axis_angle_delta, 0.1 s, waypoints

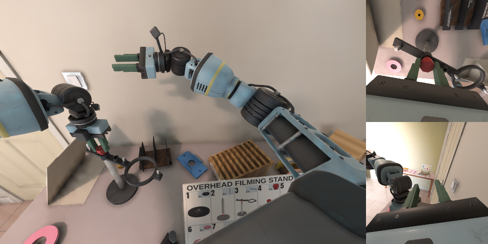R 607 8 583, 22 98 1, 89 -20 40, 40. L 534 143 305, 0 0 -100, -42 -91 0, 33. Base. Head -21 35. Camera 118 -32 655, 76 -30 -58, -36 -93 0

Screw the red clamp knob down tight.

right position: 0.0 0.0 0.0; rotation: -0.46 -0.40 0.79 0.1
left position: 0.0 0.0 0.0; rotation: 0.00 0.00 -1.00 14.8; gripper: 2.8
base: 0.0 0.0 0.0
